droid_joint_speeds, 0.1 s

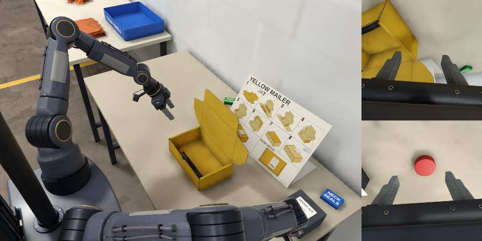R joints 34 49 19 78 -23 55 -98, 528 -340 92, 0 26 -97, -100 1 0, 80. L joints 43 37 37 104 -46 25 -11, 541 267 160, 44 -24 -87, 49 87 0, 70. Torso joints 558. Base. Camera 101 -588 972, 37 64 -67, 87 -50 0

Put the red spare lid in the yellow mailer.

[-0.05, 0.25, -0.09, 0.06, -0.08, -0.30, 0.08, 0.26, 0.00, 0.00, 0.00, 0.00, 0.00, 0.00, 0.00, 0.37, 0.000, 0.000, 0.000, 0.00]
